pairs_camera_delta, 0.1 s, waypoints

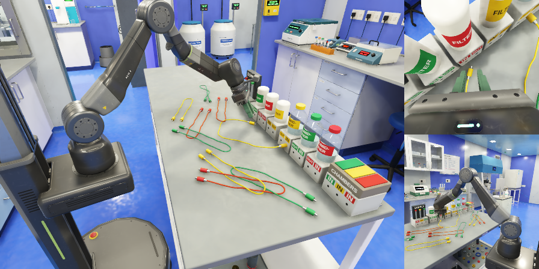R 223 -97 1067, 47 81 35, -29 51 -81, 26. Base. Camera 547, -2 -85 -53

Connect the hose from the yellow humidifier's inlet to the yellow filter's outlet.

position x=+2 y=+2 z=+3 rotation rx=+0.1 ry=+4.6 rz=+2.9 | base forward=+0 left=+0 turn_left=+0.0
